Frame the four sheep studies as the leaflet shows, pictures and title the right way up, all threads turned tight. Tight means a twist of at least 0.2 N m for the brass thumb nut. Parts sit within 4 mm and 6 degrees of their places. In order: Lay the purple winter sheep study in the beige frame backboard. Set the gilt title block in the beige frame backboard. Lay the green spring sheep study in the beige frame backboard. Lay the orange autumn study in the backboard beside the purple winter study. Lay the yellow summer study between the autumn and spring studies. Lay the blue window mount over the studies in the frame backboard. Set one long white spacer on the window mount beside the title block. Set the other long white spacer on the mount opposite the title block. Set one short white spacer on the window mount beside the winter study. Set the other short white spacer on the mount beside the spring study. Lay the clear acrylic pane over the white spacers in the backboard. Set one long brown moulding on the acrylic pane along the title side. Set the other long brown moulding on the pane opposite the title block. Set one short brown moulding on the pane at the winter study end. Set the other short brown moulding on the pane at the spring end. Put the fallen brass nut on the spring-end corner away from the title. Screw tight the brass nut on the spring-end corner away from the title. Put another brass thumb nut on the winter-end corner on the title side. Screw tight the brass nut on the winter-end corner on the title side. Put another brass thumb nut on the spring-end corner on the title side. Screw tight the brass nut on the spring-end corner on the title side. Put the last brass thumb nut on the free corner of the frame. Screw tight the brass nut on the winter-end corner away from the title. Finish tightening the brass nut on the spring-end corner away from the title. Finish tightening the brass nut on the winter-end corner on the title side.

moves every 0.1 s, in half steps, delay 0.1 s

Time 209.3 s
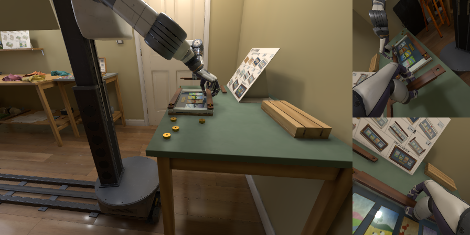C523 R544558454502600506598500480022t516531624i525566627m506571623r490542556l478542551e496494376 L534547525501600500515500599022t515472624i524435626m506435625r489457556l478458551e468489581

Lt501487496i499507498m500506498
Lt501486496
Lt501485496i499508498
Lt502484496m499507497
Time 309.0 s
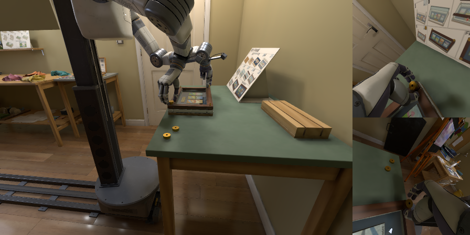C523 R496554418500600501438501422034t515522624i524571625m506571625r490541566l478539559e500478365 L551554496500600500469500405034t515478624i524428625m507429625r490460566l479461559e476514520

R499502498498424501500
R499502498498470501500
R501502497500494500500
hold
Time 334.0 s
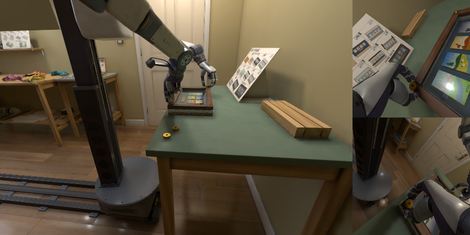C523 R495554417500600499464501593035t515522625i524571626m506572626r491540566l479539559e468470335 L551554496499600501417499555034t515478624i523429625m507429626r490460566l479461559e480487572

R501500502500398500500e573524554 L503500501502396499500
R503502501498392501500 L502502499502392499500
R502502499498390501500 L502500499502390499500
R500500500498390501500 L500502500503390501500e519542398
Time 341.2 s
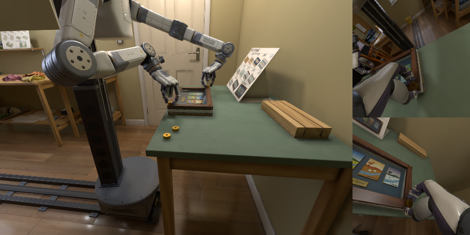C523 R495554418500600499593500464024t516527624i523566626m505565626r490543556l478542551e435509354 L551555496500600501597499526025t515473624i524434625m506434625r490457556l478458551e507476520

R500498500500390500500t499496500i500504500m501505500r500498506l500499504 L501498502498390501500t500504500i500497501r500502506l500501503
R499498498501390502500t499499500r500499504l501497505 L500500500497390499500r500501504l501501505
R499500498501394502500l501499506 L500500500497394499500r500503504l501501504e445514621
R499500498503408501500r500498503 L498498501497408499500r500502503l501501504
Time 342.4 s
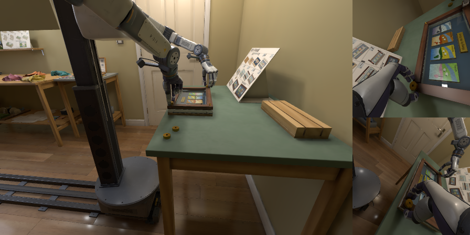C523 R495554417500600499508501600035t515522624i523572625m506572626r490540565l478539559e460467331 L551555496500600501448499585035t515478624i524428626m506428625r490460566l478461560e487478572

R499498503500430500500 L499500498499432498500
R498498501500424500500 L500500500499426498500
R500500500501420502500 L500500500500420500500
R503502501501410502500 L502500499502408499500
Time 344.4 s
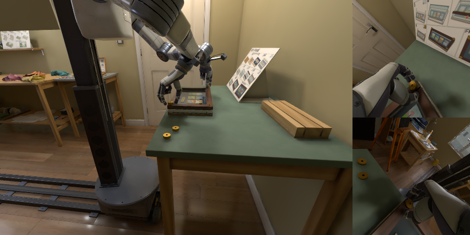C523 R495555418500600500403500477035t515522624i523572625m506572626r490540566l478539559e493479357 L551555496499600500469500405035t515478624i524428626m506428625r490460566l478461560e485506531

hold
hold
Rt500504500i500495500m500495500 Lt500496501i500506500m500504501
hold
Ri500495500m500494500 Lt500495500i500506500m500504500
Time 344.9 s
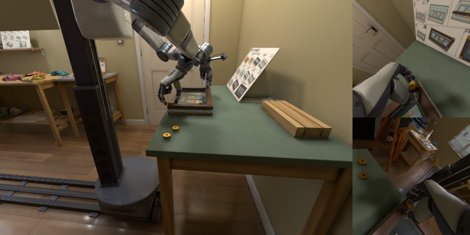C523 R495555418500600500403500477031t515524624i523569626m506569626r490540566l478539559e493479357 L551555496499600500469500405031t515477625i524431626m506430625r490460566l478461560e486506531

Rt500503501i500495500m500494500 Lt500494500i500506500m500506500
Rt500503501i501495500m500494500 Lt500494500i500506500m500506500
Rt500504500i500495500m500494500 Lt500495500i500502500m500505500
Rt500506500i500499500m500500499 Lt500497499i499504499m500502499
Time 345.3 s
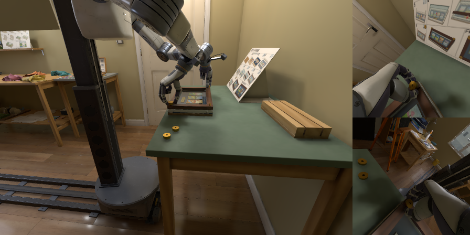C523 R495555418500600500403500477022t515527625i524564626m506564626r490540566l478539559e493479357 L551555496499600500469500405021t515472625i524436626m506435626r490460566l478461560e486506531

Rt500508498i499497499m500496498 Lt501489496i499507497m500505497r500500498l500500498
Rt501515495i499493497m500492496r500500497l501500498 Lt502482494i498511496m500508496r500500497l501500497
Rt502521492i499489496m500488495 Lt502480493i498512496m500509496
R499500498500502500500t502520493r500500497l501501497 L499498498500504500500r500500497l501499497
R500500500500530500500r500500497e489492483 L500498500500538500500r500500497
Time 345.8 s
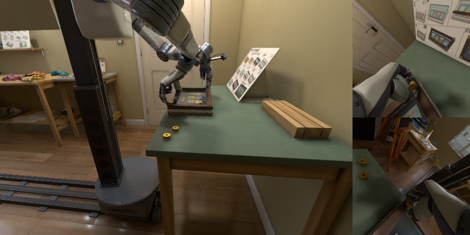C523 R495555418500600500403500477018t515529624i524563625m507563625r490540564l479539558e493479357 L551555496499600500469500405018t515470624i524437625m506436625r490460563l479461557e485506531

R500498500500564500500l501500498 L501498502500576500500l500500498
R500498500499582498500r500500497l500500498 L500498500500598500500r500500497l500500498e483484601
R500500500499586498500 L500498500500602500500
R501498502502586499500r500501497l500500498 L500498500498602501500r500499497l500499498
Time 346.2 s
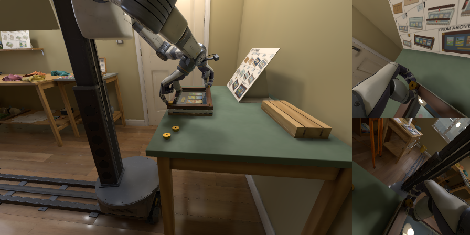C523 R495555418500600499401500515018t515529624i525562625m507563625r490540561l479540555e488477351 L551555496499600501430500429018t515470624i524438625m506436625r490460560l479460554e483504544

R501498502502586499500t502517495i498492498m499489496l500501498 L500500500498604501500e483456597
R500500500502584499500t502514497i498494499m499491497r500501498l500501498 L500500500497604499500
R500500500502580499500t502514496r500501498l500501498 L500498500498602501500r499499499l500499498
R502498499502554499500i498494498 L500498500498600501500e505438558
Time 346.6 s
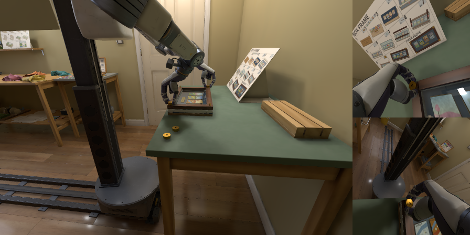C523 R495555418500600499429500570019t515529624i524562625m507563626r490541558l478541553e476475341 L551555496500600501400500497018t515470624i524438625m506436625r490459558l479459552e480496564

Rt503515496r499501499 L500500500498596501500
Ri498493497r499501499l500501499 L500500500498584501500r500499499e532428526
Rt504517495i498492497m499490496 L500500500498570501500
Rt504519494i498491497m499489495r500501499 L500500500498562501500
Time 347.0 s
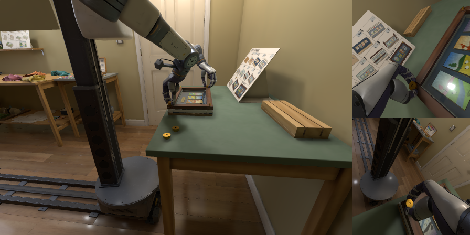C523 R495555418500600500448500585019t515529624i524562625m507563626r490542556l478542551e471473337 L551555496500600501421499562018t514470624i524438625m506436625r490458557l478458551e484482573

Rt504520493i499490497 L500500500498560501500
Rr500501500 L503500501501560502500
L502498499501562502500
L500498500498566501500
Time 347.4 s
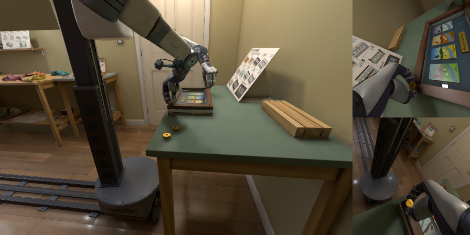C523 R495555418500600500447500585018t515530624i524562625m506563626r490543555l478542551e471473337 L551555496500600501456499590018t515470624i524438625m506437625r490458556l478458551e489476571

L500500500498578501500
L500500500500590500500
L499498498500598500500
L499498498501604502500
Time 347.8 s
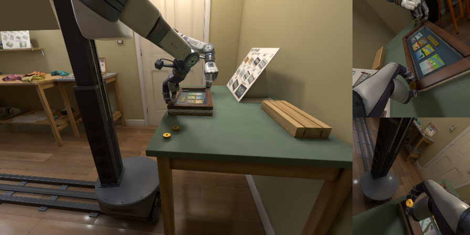C523 R495555418500600500447500585018t516530624i525562625m506562625r490543556l478542551e471473337 L551555496500600500511500599018t516470624i524438625m506437625r490458556l478458551e494480562

L499498498501606502500
L499498498501604502500
L499498498503602501500
L500498500503600501500
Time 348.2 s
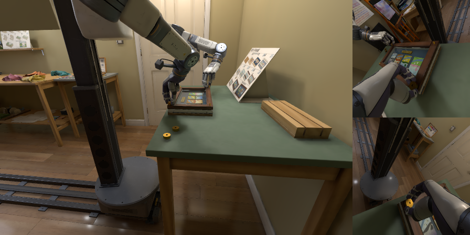C523 R496555418500600500447500585018t516530624i525563625m506562625r490543556l478542551e471473337 L551555496500600499576500565018t516470624i524438625m506437625r490458556l478458551e504479539

L500496500503566501500
L500496500503526501500t498480494r500499499
hold
Lt496480494m500507498
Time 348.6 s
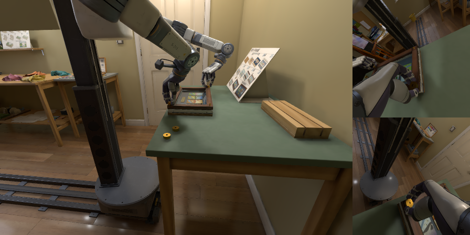C523 R496555418500600500447500585017t516530624i525563625m506562625r490543556l478542551e471473337 L551555496500600499597501523018t519470624i524437626m506438625r490458556l478458551e507477522

Rt503519494i497489496
hold
hold
R501498502 L498498501t496480493
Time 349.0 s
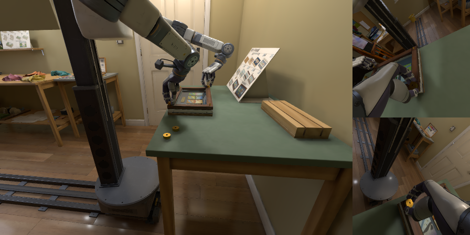C523 R495555418500600500447500585018t516530624i524563625m506562625r490543556l478542551e471473337 L551555496500600500597500523018t518470625i524438626m506437625r490457556l478458551e507477521

hold
hold
Rt503516496i498491498m500492497
Rt501506499i499497499m500497499
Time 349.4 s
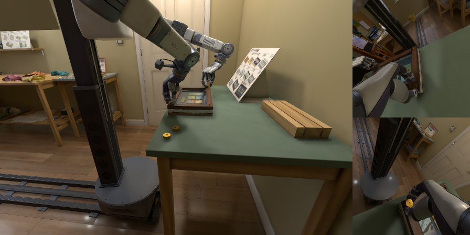C523 R495555418500600500447500585018t516530624i524562625m506562625r490543556l478542551e471473337 L551555496500600500597500523018t517470624i524438625m506437625r490457556l478458551e507477522

R501496502t500499500i500501500m500501500
Rt500497500i500503500m500503500
Rt500496500i500505500m500505500 Lt496481493i499509497m499508496
Rt500495500i500506500m500507500r500499502l500500502
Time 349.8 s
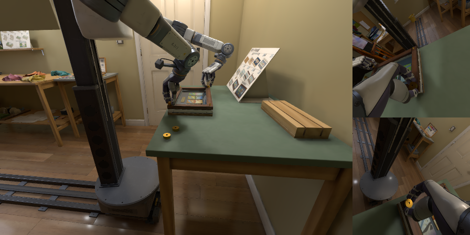C523 R496555418500600500447500585022t516527625i524565625m506563625r490543556l478542551e471473337 L551555496500600500597500523018t516470624i524438625m506437625r490457556l478458551e507477522

R497500499t499497500r500498506l501498505
Rr500498504l501497506
Rr500497504l500499503
Rr500498504l500500502
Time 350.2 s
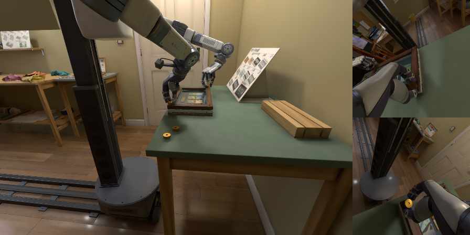C523 R496555418500600500447500585032t515523625i524570625m506570625r490541560l478540555e471473337 L551555496500600500597500523018t515470624i525439625m505437625r490457556l478458551e507477522

Rl500500502
hold
R499496498r500501502
R499478498l501500501e502484495
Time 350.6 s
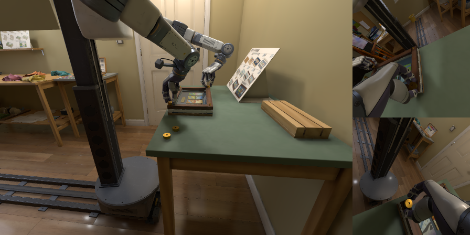C523 R496555418500600500447500585032t515523625i524570625m506570625r490539564l478540558e471473337 L551555496500600500597500523018t515470624i525439625m505437625r490457556l478458551e507477522

R501458493500502500500
R503462462500504500500
R507480427500508500500l500499501
R511494404500510500500
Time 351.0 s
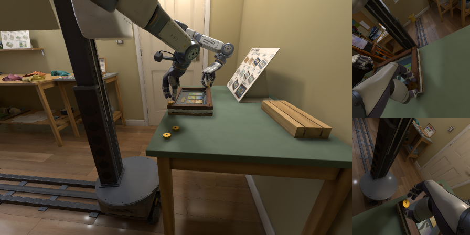C523 R496548415500600500449500586032t515523625i524570625m506570625r490540566l479540559e469468334 L551555496499600500597500523018t515470624i525439625m505437625r490457556l478458551e507477522

R513500399500512500500
R513502399498512501500
R514504401498510501500
R512514406500510500500
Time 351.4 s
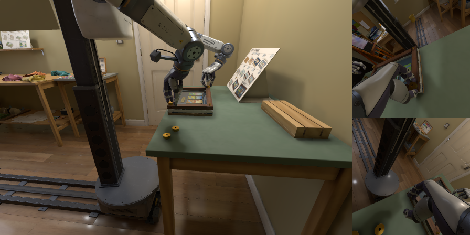C523 R499548394500600500456500590032t515523625i524570625m506570625r490540566l478539560e459460328 L551555496500600500597500523018t515470624i525439625m505437625r490457556l478458551e507477522

R508526419500508500500
R506536447499506498500
R502542474
R499528494
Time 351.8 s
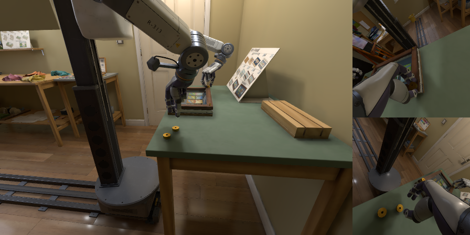C523 R501552377500600500462500592032t515523625i524570625m506570625r490540566l478539560e455457327 L551555496500600500597500523018t515470624i525439625m505437625r490457556l478458551e507477522

hold
R500500500
hold
R500502500
R500514500
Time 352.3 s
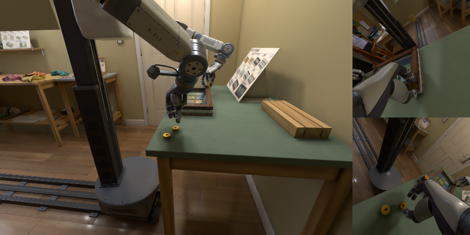C523 R501556376500600500462501592032t515523625i524570625m506570625r490540566l478539560e456459327 L551555496500600500597500523018t515470624i525439625m505437625r490457556l478458551e507477522

R498530501
R498536501498500501500
R498536501e518516509
R499530498
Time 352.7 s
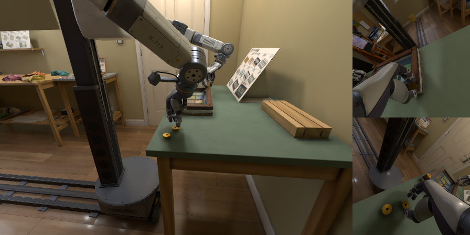C523 R501561377500600499462501592032t515523625i524570625m506570625r490540566l478539560e457462329 L551555496500600500597500523018t515470624i525439625m505437625r490457556l478458551e507477522

R500522500
R497514499
hold
hold
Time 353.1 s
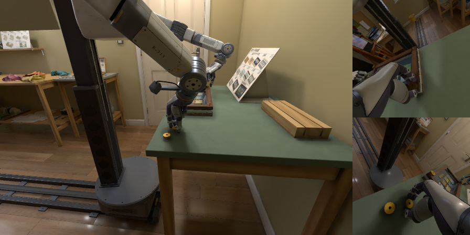C523 R501566377500600499462501592032t515523625i524570625m506570625r490540566l478539560e459464330 L551555496500600500597500523018t515470624i525439625m505437625r490457556l478458551e507477522

hold
Rt500506500i500494500m500495500 Lt499489497i499505499m501504499
L499496498t500499500i500501500m500501500
Rt500506500i500494500m500495500 Lt500502500i500498500m500498500
Rt500505500i500494500m500495500 Lt499504500i500496500m499496500
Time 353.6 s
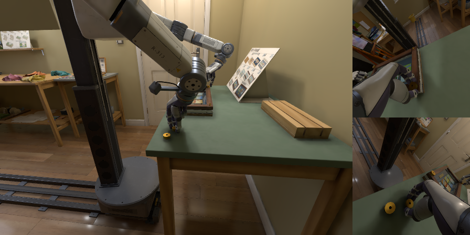C523 R501566376500600499462501592023t515528625i524565626m506566625r490540566l478539560e459464330 L551555496499600500597500522020t516472625i525438626m506436625r490457556l478458551e507477522

Rt500505500i500494500m500495500 Lt499506500i500491500m500493500r500501502l500501501
Rt500502499i499498499m500499499 Li499492500r500502504l500501504
Rt501509497i499496498m500497498l500500499 Lt500503500i499495500m501497500l501502506
Rt502517494i498494497m500493496r500500497l501500497 Lm501499500r500501506
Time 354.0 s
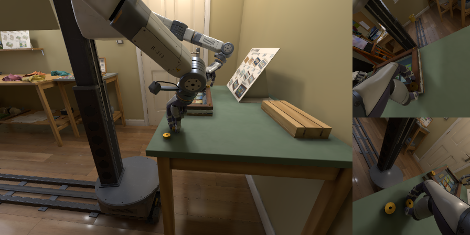C523 R501566376500600499462501592020t515528625i524563626m506564626r490540566l478539560e459464330 L551555496500600500597500522033t515478625i524430625m505430625r490459558l478459553e507477522

Rt502522493i498490497m500490496 Lt500499500l500500502
Rt502520493r500500497l501501497 Lr500500504l500500502
Rt502519494r500500497l501501497 Lr500500502l500501502
Lr500500502l501501503
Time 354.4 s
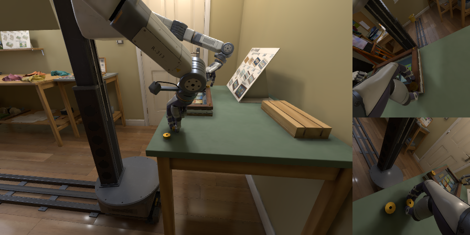C523 R501566376500600499462501592017t515531624i524563625m506564625r490540562l479539556e459464330 L551555496500600500597500522033t515477625i524429625m506429625r490459564l478460557e507477522

Rr500500497l500500498 L500490500r500500502
Rr500501497l500500498 L498472501e506482533
L499454503
Rt501519494r500501498l500501498 L500442504500494500500
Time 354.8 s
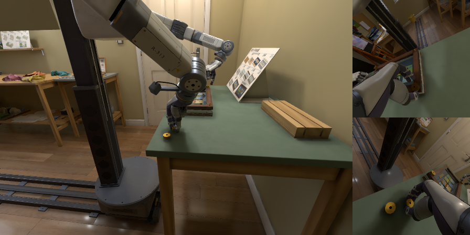C523 R501566376500600499462501592017t515531624i524563625m506564625r490540559l479540553e459464330 L551551496500600500597500522033t515477625i524429625m506429625r490459566l479461560e507475525

L498444510500480500500
L495458521500460500500
Rr499501499l500501499 L493478531500444500500
L493492535498438501500e470504590
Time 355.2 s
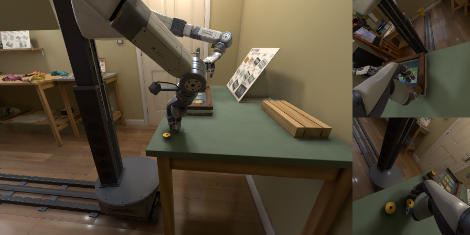C523 R501567376500600499462501592017t515531624i524563625m506564625r490541557l479541552e459464330 L550541499500600501591499542033t515477625i524429625m506429625r490459566l479461560e507471539

R501488502 L491500534498438501500e466502587
R500464500r500501499 L491500534500436500500e459504586
R500442500 L492500533499436498500e456502584
R500428504 L492500533499436498500
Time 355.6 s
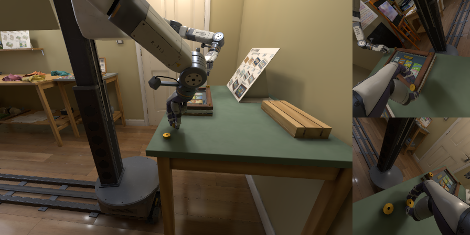C523 R501561376500600499462501592017t515531624i524563625m506564625r490542556l478542551e458462329 L549540506500600501562499579033t515477625i524429625m506429625r490459566l479461560e500471558

R500430522501504502500 L491502534497438499500
R502446553501512502500 L493500535497438499500
R506466580500516500500 L493502535500436500500
R507486596500520500500 L493502535500436500500
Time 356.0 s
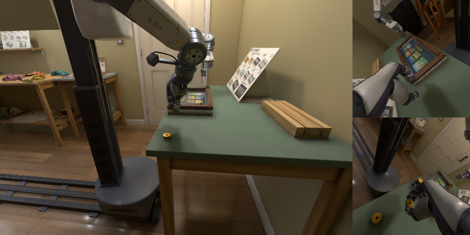C523 R501549384500600499467501594017t515531624i524563625m506564625r490542556l478542551e455457327 L547540514500600500520500598033t515477625i524429625m506429625r490459566l479461560e489472574

R507498605500522500500 L491502534500436500500e445486555
R505502605502522499500 L492500533499438498500e450478551
R505500605502522499500 L492500533499438498500
R504500604502522499500e545532526 L492500533500438500500
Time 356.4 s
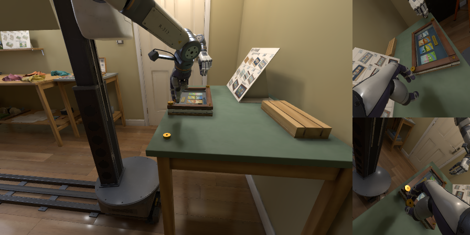C523 R502548406500600499482501598017t515531624i524563625m506564625r490542556l478542551e461462329 L546540521500600500473500596033t515477625i524429625m506429625r490459566l479461560e478469585

R505500605500522500500 L492500533500436500500
R505502605500522500500 L493500535500436500500
R504502604502522499500 L492502533500438500500
R505500605502522499500 L492500533500436500500
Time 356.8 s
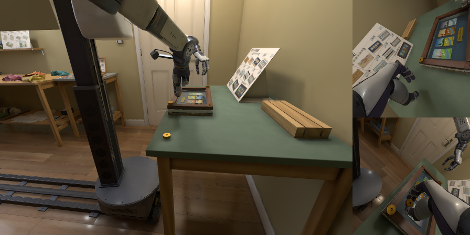C523 R504548429500600499498501600017t515531624i524563625m506564625r490542556l478542551e471470336 L544540528500600501432499574033t515477625i524429625m506429625r490459566l479461560e469465593

R506500603500522500500 L492500533499436498500
R506500603500522500500 L492500533499436498500
R504500604499522498500 L492502533500436500500
R505502605501522497500 L493502535500436500500
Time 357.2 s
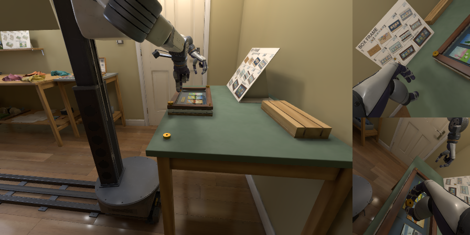C523 R505548451499600499514501599017t515531624i524563625m506564625r490542556l478542551e481482348 L542541535500600500406500535033t515477625i524429625m506429625r490459566l479461560e462465596

R507502605502522499500 L493502535500436500500
R504500604500522500500 L492500533500436500500
R504500604499522498500 L494500532502438499500
R506500603501522497500e520546600 L494502532502438499500
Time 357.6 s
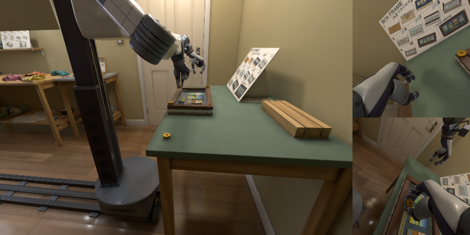C523 R506549474499600499529501596017t515531624i524563625m506564625r490542556l478542551e488496367 L541541543500600500401500489033t515477625i524429625m506429625r490459566l479461560e458469596

R506502603502522499500 L492502533500436500500e514516488
R506502603500520500500 L492500533500436500500e519512488
R503504593500518500500 L492500533501436502500
R503512562501512497500 L494502532501438502500
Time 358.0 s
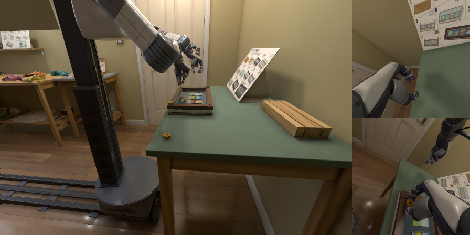C523 R508549496499600499544501590017t515531624i524563625m506564625r490542556l478542551e491505389 L539541550501600500416500445033t515477625i524429625m506429625r490459566l479461560e460472595

R501516533501508497500 L493504526501446502500
R500510513 L494504519501460502500
L497506511500476500500
hold
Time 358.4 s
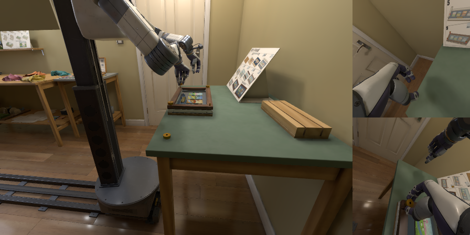C523 R508551503500600499549501587017t515531624i524563625m506564625r490542556l478542551e490508399 L538541555500600500441500419033t515477625i524429625m506429625r490459566l479461560e463476592

hold
R500500500
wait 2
R500500500
hold
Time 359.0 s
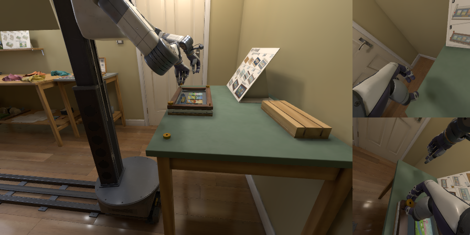C523 R508551503500600499549500587017t515531624i524563625m506564625r490542556l478542551e490508399 L538542556500600500443500418033t515477625i524429625m506429625r490459566l479461560e464477591

hold
R497502499t503519494r500501500
R497504499503500501500
R497504499
R500504500
R500506500 L500502500
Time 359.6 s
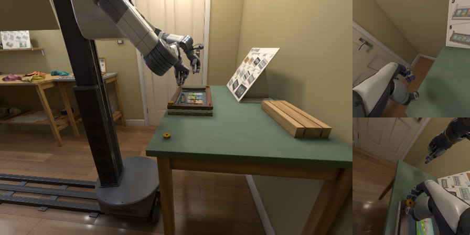C523 R508552503500600500549500587017t515531624i524563625m506564625r490543556l478542551e490508398 L538542556500600500443500418033t515477625i524429625m506429625r490459566l479461560e464477591

R500506500
R500506500
R500506500
hold
